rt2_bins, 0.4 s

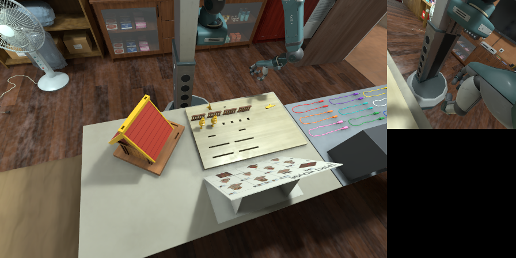R 292 -286 905, -18 -9 -98, -47 88 0, 15, tips 17 26 106, 17 68 108, 6 43 74. Base. Camera -274 -1026 1588, 16 52 -84, 98 -18 8

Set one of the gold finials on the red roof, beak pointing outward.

0 128 128 128 128 128 126 215 128 128 128 128 128 128 128 128 128 128 128 91
